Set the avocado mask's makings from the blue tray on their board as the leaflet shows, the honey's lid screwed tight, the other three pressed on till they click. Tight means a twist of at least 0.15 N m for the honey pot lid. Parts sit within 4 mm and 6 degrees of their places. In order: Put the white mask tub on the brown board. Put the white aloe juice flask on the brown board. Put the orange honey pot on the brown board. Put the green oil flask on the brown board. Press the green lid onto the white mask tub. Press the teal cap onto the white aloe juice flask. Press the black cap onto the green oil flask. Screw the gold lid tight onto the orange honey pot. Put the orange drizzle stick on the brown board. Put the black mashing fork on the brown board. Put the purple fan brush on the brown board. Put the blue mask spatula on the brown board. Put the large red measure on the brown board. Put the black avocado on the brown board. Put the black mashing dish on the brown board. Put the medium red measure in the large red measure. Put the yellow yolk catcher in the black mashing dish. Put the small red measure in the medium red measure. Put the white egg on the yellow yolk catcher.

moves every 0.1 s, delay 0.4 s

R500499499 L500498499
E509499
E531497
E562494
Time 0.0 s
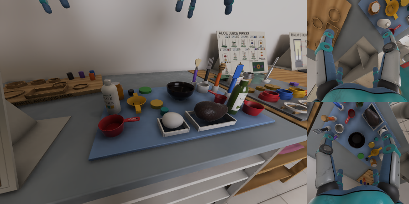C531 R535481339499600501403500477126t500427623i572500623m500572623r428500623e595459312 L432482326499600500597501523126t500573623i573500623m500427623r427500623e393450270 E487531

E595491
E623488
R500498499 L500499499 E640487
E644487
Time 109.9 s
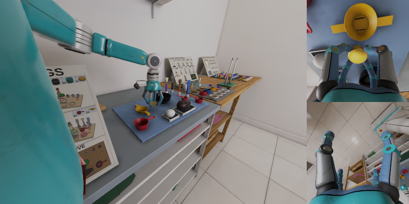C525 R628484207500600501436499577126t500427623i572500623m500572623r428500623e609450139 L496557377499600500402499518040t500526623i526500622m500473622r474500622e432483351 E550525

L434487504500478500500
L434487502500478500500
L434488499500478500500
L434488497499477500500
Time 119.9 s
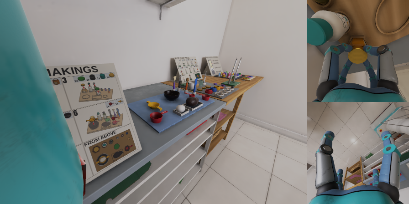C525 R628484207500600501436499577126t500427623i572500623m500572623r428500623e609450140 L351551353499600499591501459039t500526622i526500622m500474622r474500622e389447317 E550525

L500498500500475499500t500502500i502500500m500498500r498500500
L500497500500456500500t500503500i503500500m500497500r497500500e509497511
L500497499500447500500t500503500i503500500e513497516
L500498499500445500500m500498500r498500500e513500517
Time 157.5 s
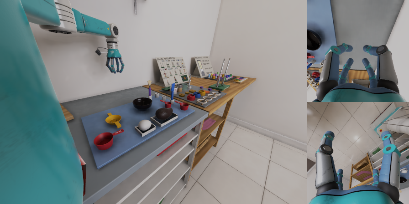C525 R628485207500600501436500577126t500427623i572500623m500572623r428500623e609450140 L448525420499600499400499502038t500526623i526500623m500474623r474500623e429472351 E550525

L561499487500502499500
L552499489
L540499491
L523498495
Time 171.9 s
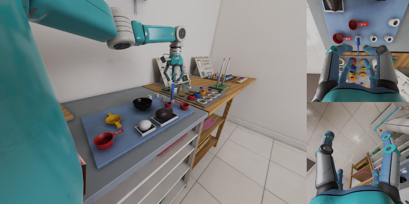C525 R628485207500600501436499577126t500427623i572500623m500572623r428500623e609450140 L529533395500600500400500508038t500525623i525500623m500474623r474500623e473483350 E550525

L499507500501505501500
L499516500500504501500
L499523500
L499522500
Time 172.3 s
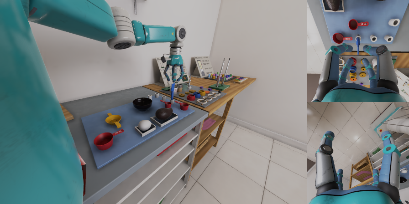C525 R628485207500600501436499577126t500427623i572500623m500572623r428500623e609450140 L529533396500600500400500510038t500525623i525500623m500474623r474500623e473483350 E550525

L499517500
L499511499
L499507499
L499503500
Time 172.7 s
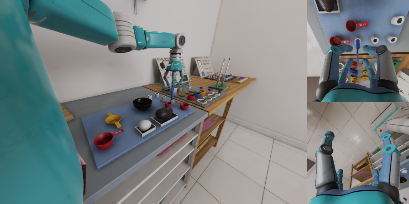C525 R628485207500600501436499577126t500427623i572500623m500572623r428500623e609450140 L529542396499600500401499513038t500525623i525500623m500474623r474500623e474487349 E550525

hold
hold
hold
Lt500495500i496500500m500504500r505500500
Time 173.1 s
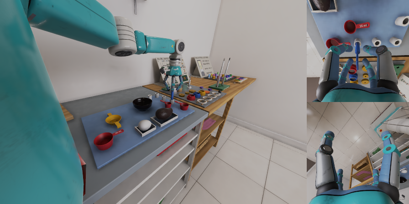C525 R628485207500600501436499577126t500427623i572500623m500572623r428500623e609450140 L529546396499600500401499513038t500525623i525500623m500474623r474500623e475489349 E550525

hold
Lt500495500m500504500
Lt500495500i496500500m500505500r505500500
Lt500495500i496500500r505500500
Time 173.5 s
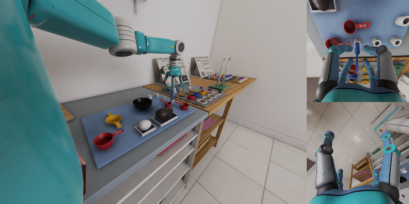C525 R628485207500600501436499577126t500427623i572500623m500572623r428500623e609450140 L529546396499600500401499513036t500524623i525500623m500475623r475500623e475489349 E550525

Lt500495500i496500500m500505500r505500500
Lt500495500i496500500m500505500r505500500
Lt500495500i496500500m500505500r505500500
Lt500495500i496500500m500505500r505500500
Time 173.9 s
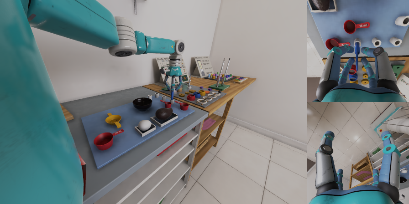C525 R628485207500600501436499577126t500427623i572500623m500572623r428500623e609450140 L529546396499600500401499513024t500517623i520500623m500480623r481500623e475489349 E550525

Lt500495500i496500500m500505500r505500500
Lt500495500i496500500m500505500r505500500
Lt500495500i495500500m500505500r505500500
Lt500501500i500500501m500502500r506500500
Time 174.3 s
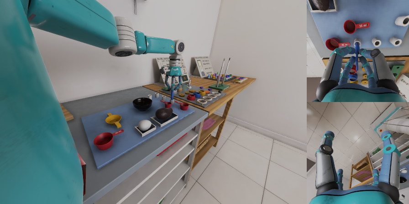C525 R628485207500600501436499577126t500427623i572500623m500572623r428500623e609450140 L529546396499600500401499513013t500511623i516500623m500485623r486500623e475489349 E550525

Lt500498499i498500499m500504498r503500498
Lt500493496i491500495m500510495r509500495
Lt500488494i485500491m500515491r514500491
Lt500488493i483500491m500517490r516500490
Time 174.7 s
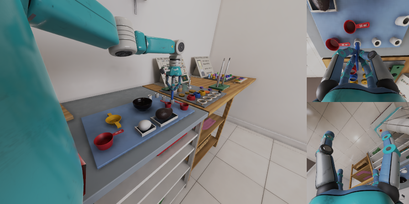C525 R628485207500600501436499577126t500427623i572500623m500572623r428500623e609450140 L529546396499600500401499513007t500508624i513500624m500488624r490500624e475488349 E550525

L500498499i485500492
Li486500492
hold
L499490499
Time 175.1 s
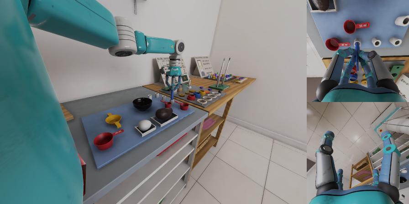C525 R628485207500600501436499577126t500427623i572500623m500572623r428500623e609450140 L529546396499600500401499513003t500507623i511500622m500490623r492500623e474489349 E550525

L499479499
L492467499
L481460498500499500500
L464466497500498500500
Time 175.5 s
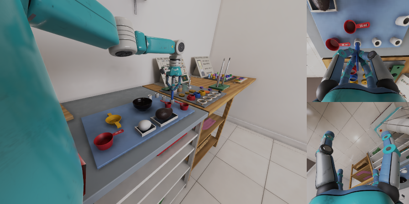C525 R628485207500600501436499577126t500427623i572500623m500572623r428500623e609450140 L529545396499600500401499513003t500507623i511500622m500490623r492500623e474488349 E550525

L447482495500497499500
L437495494500497500500
L435497494500497500500
L436497494500497500500
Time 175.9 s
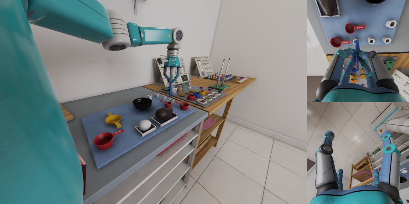C525 R628485207500600501436499577126t500427623i572500623m500572623r428500623e609450140 L521531395499600500401499512003t500507623i511500622m500490623r492500623e463483352 E550525

L435497494499497500500
L436497494499498500500
L436497494500498500500
L436497494500498500500
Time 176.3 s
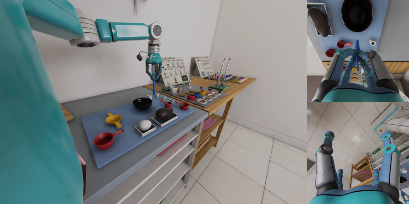C525 R628485207500600501436499577126t500427623i572500623m500572623r428500623e609450140 L494530393499600501400499507003t500507623i511500622m500491623r492500623e434480352 E550525

L436497494499497500500
L437497494
L437497494500498500500i487501493r515501491
L436497494500497500500
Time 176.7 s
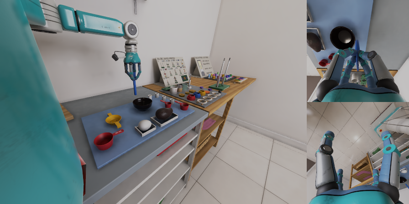C525 R628485207500600501436499577126t500427623i572500623m500572623r428500623e609450140 L467530390499600501400499504003t500507623i511500622m500491623r492500623e412468343 E550525

L436497495500497500500
L436497495500497500500
L436497495500497500500
L436497494500498500500
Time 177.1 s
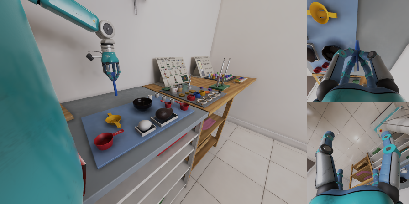C525 R628485207500600501436499577126t500427623i572500623m500572623r428500623e609450140 L439529388500600500400500500003t500507623i511500622m500491623r492500623e404446332 E550525

L436498494500498500500
L436498494500498500500i487501493r515501491
L436498495500497500500i488501493r515501491
L436498494i488501493r515501491
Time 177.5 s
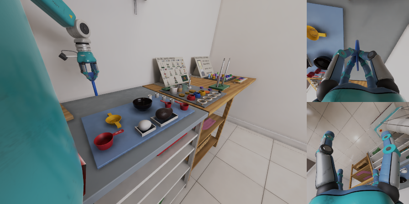C525 R628485207500600501436499577126t500427623i572500623m500572623r428500623e609450140 L412529385500600501400500496003t500507623i510500622m500491623r492500623e404435325 E550525

L437498494500498500500i488501493r515501491
L437498494500497501500i488501493r515501491
L439498494i488502493r515502491
L448498495500498500500i488502493r515502491
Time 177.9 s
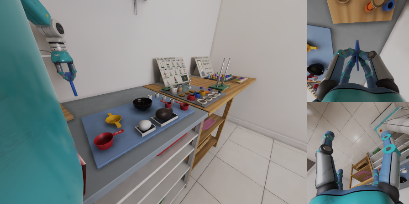C525 R628485207500600501436499577126t500427623i572500623m500572623r428500623e609450140 L384528383500600501400501492003t500507623i510500622m500491623r492500623e401437323 E550525

L461498497t500488493i488502493r515502491
L476498498i488502494r515502491
L490498499i488502494r515502491
Li488502494r515502491
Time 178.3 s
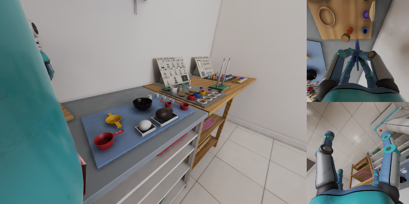C525 R628485207500600501436499577126t500427623i572500623m500572623r428500623e609450140 L359528380500600501401500488003t500507623i510500622m500491623r492500623e399445327 E550525

L499499499i488502493r515502491
Li488502493r515502491
Li488502493r515502491
L500505499499501501500i488502493r515502490
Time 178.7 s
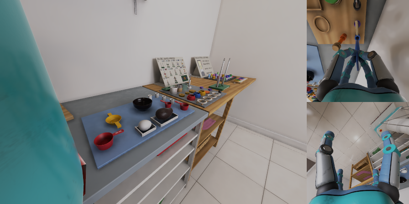C525 R628485207500600501436499577126t500427623i572500623m500572623r428500623e609450140 L353528380500600501401500488003t500507623i510500622m500491623r492500623e398450329 E550525

L501515499498504503500i488502493m499515491r515502490
L501524499499504503500i488502493m499515491r515502490
L500528499500502501500i488502493m499515491r514502491
L499525499i488502493m499515491r514502491
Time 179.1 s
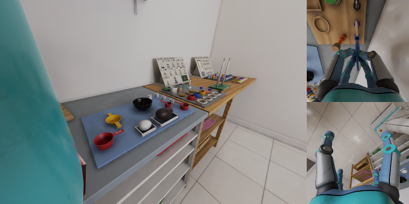C525 R628485207500600501436499577126t500427623i572500623m500572623r428500623e609450140 L353529380500600500401500488003t500507623i510500622m500491623r492500623e398450329 E550525

L499518500i488502493m499515491r514502491
L500509500i488502493m499515491r515502491
Lt500488492i488502493m499515491r515502491
Li488502493m499515491r514502491
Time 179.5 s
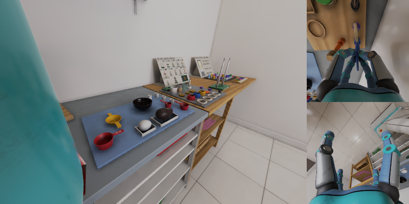C525 R628485207500600501436499577126t500427623i572500623m500572623r428500623e609450140 L353540379497600499400497492003t500507623i510500622m500491623r492500622e398455331 E550525

L500499500i488503493m499515491r514502491
Lt500489493i489502494m499514492r514502492
Lt500494497i495501497m500507496r507501496
Lt500501500i501500500m500499500r499500500
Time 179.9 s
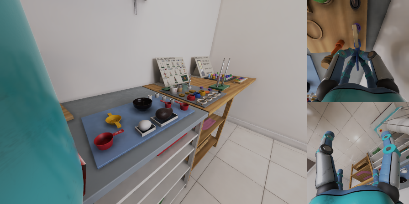C525 R628485207500600501436499577126t500427623i572500623m500572623r428500623e609450140 L353543379497600499400497492003t500507623i510500622m500491623r492500622e398457332 E550525

Lt500502500i502500500m500498500r498500500
Lt500503500i503500500m500497500r497500500
Lt500503500i504500500m500497500r497500500
Lt500510500i509500500m500491500r491500500
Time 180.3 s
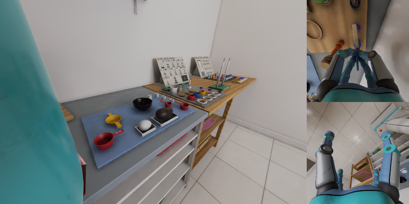C525 R628485207500600501436499577126t500427623i572500623m500572623r428500623e609450140 L353543380497600499400497492005t500508623i511500622m500490623r491500623e398457332 E550525

Lt500518500i517500501m500483500r482500500
Lt500524500i524500501m500477500r476500500
Lt500526500i527500501m500474500r473500500
Li518500500m500482500
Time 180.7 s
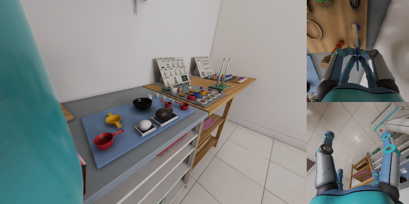C525 R628485207500600501436499577126t500427623i572500623m500572623r428500623e609450140 L353543379497600499400497492014t500513623i516500622m500486623r487500623e398457332 E550525

Li509500500
Lr495500500
Lm500498500
hold
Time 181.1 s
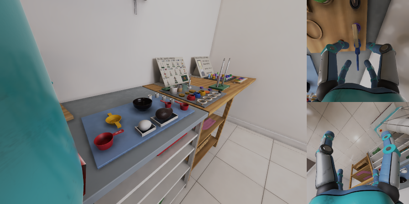C525 R628485207500600501436499577126t500427623i572500623m500572623r428500623e609450140 L353543379497600499400497492068t500541623i542500624m500460623r460500623e398457332 E550525

L499493500
L499485500
L500475500
L500467500
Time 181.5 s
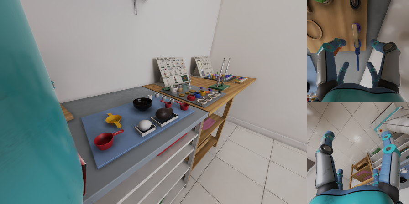C525 R628485207500600501436499577126t500427623i572500623m500572623r428500623e609450140 L353543379497600499400497492075t500545623i545500624m500456623r456500623e398457332 E550525

L500467499
L500473499
L499482500
L499491500
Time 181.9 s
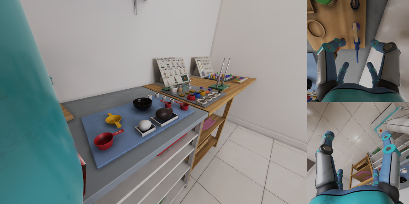C525 R628485207500600501436500577126t500427623i572500623m500572623r428500623e609450140 L353534380497600499400497492076t500545623i545500624m500456623r456500623e398452330 E550525

hold
hold
hold
hold
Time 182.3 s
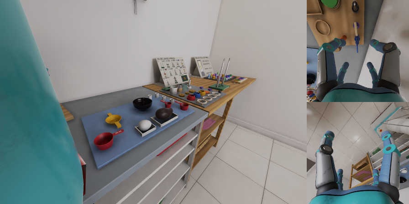C525 R628485207500600501436499577126t500427623i572500623m500572623r428500623e609450140 L353526380497600499400497492076t500545623i545500624m500456623r456500623e398448328 E550525

hold
L500500500
hold
hold
L499498500
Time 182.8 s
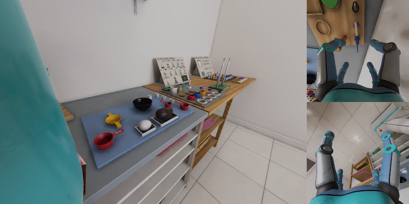C525 R628485207500600501436499577126t500427623i572500623m500572623r428500623e609450140 L353526379497600499400497492076t500545623i545500624m500456623r456500623e398448328 E550525

B495500500
B484500501
B470500502
B457500502
B448500502
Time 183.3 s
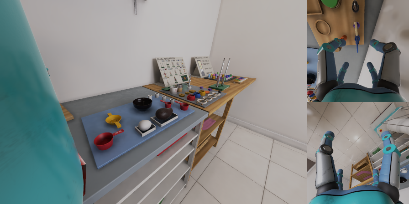C525 R628485207500600501436499577126t500427623i572500623m500572623r428500623e609450139 L353526380497600499400497492076t500545623i545500624m500456623r456500623e398448328 E550525

B444500502
B445500503
B452500504
B462500504
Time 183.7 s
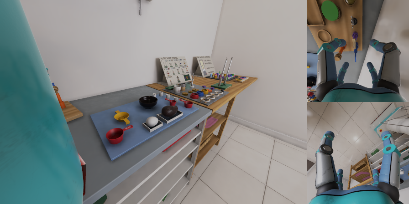C525 R628484207500600501436499577126t500427623i572500623m500572623r428500623e607450138 L353526379497600499400497492076t500545623i545500624m500456623r456500623e396448326 E550525

B476500503
hold
hold
hold
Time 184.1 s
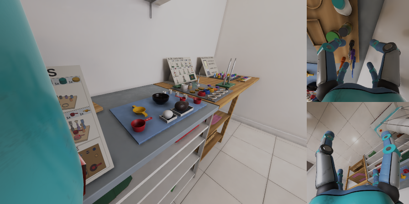C525 R628484207501600501436499577126t500427623i572500623m500572623r428500623e609450139 L353526380498600499400498492076t500545623i545500624m500456623r456500623e397448327 E550525

hold
hold
hold
L513498501500504500500 B500500500
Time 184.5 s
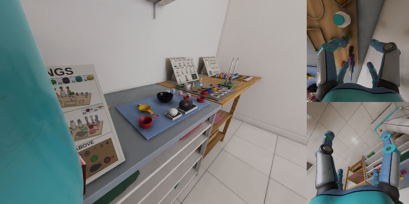C525 R628485207500600501436499577126t500427623i572500623m500572623r428500623e609450139 L353526380497600499400497492076t500545623i545500624m500456623r456500623e398448328 E550525

L526497500500508500500
L542495500500513500500
L556494501500517500500
L564493501500519500500
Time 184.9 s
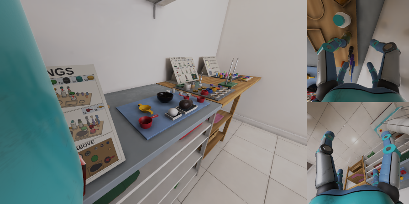C525 R628485207500600501436499577126t500427623i572500623m500572623r428500623e609450139 L353526380497600499400497493076t500545623i545500624m500456623r456500623e398447327 E550525

L565493499500519500500
L565493497499519500500
L566494495499519499500
R500499500 L565494492500519499500
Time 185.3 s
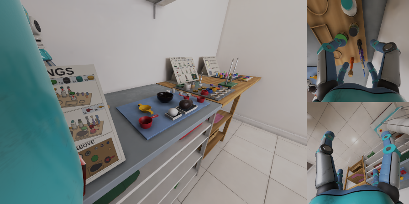C525 R628485207500600501436500577126t500427623i572500623m500572623r428500623e609450140 L373525380497600500401497514076t500545623i545500624m500456623r456500623e401435322 E550525

L565494489500519499500
L564494486499519499500e506493498
L564494485499519499500e505496500
L563493482500519499500e506497502
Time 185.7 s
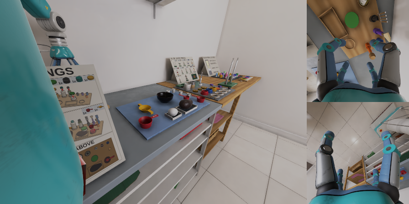C525 R628485207500600501436500577126t500427623i572500623m500572623r428500623e609450140 L402523379497600500409498541076t500545623i545500624m500456623r456500623e406428319 E550525

L561494479500520500500
L561494477500520500500
L561495476499519499500
L558496473499520499500
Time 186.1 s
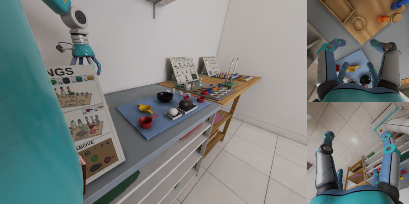C525 R628485207500600501436500577126t500427623i572500623m500572623r428500623e609450140 L430521373498600500424498565076t500545623i545500624m500456623r456500623e409425319 E550525

L554498470499521499500
L546500473500518499500
L537501478500515499500
L534503480500513498500e527494508
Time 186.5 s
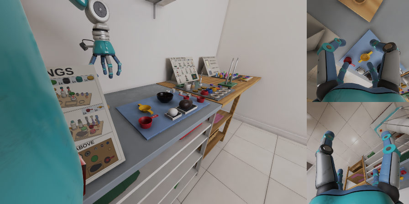C525 R628485207500600501436500577126t500427623i572500623m500572623r428500623e609450140 L456520363497600500447499585076t500545623i545500624m500456623r456500623e412428324 E550525

L534515479500515498500
L534530478500518499500
L529543481499519499500e554502513
L521552486499519499500e545519518
